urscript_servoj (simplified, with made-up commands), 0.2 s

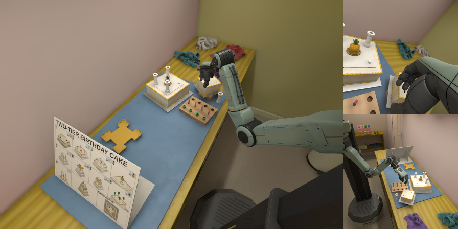R joints -57 29 107 -14 -98 19, 447 512 192, 1 6 -100, 85 53 4, 43, tips 19 25 148, 31 86 150, 8 87 150, -13 48 79. Torso joints 618. Base. Camera -319 293 790, 57 33 -75, 49 -87 -1
servoj([-0.9959, 0.5115, 1.8605, -0.2447, -1.7191, 0.3354])
rq_move(161)
set_thumb([0.019, 0.025, 0.148])
set_index([0.031, 0.086, 0.150])
set_middle([0.008, 0.087, 0.150])
set_ring([-0.013, 0.048, 0.079])
set_torso([0.618])
set_base([0.000, 0.000, 0.0000])

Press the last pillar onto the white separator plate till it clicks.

servoj([-0.9819, 0.4705, 1.8818, -0.3358, -1.7341, 0.4325])
set_ring([-0.014, 0.049, 0.079])
set_base([0.000, 0.000, 0.0001])
